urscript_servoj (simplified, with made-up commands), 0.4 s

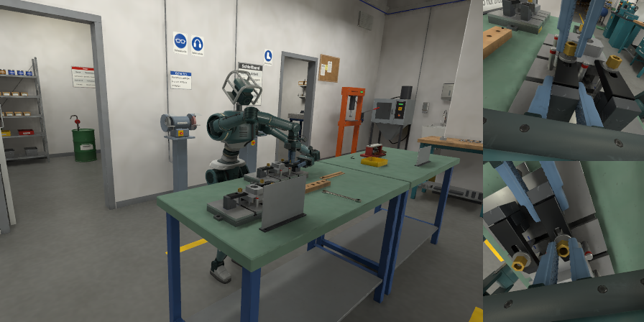R joints 109 6 -112 82 -67 74 -4, 467 23 114, -1 1 -100, 95 -30 -1, 16. L joints 48 42 -57 82 -42 65 -87, 474 76 75, -12 -97 -21, -99 12 0, 30. Torso joints 404. Base. Camera 1372 -1460 502, -65 73 -23, 74 67 3
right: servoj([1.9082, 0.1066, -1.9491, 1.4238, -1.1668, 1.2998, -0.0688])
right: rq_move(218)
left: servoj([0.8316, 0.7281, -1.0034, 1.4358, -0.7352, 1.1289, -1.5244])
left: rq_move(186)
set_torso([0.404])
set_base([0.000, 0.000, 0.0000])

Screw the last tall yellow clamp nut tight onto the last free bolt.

right: servoj([1.9740, 0.0702, -2.0467, 1.4187, -1.0705, 1.2399, 0.7654])
right: rq_move(255)
left: servoj([0.8294, 0.7278, -1.0038, 1.4346, -0.7358, 1.1278, -1.5266])
left: rq_move(255)
set_torso([0.405])
set_base([0.000, 0.000, 0.0002])
